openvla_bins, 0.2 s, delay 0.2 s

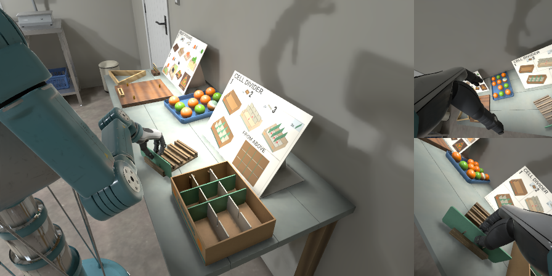R -188 59 911, 4 80 60, 71 -45 54, 3, tips 15 37 124, 21 55 126, 4 55 125. L -246 -457 722, 0 83 56, -58 46 -67, 96, tips 15 12 123, 21 -106 124, 4 -106 125. Base. Camera 623, 0 -83 -56

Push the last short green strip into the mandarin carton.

129 121 123 128 128 128 0 128 131 127 128 127 127 128 129 128 128 128 128 128 128 128 255 128 128 128 128 128 128 128 128 128 128 128 128
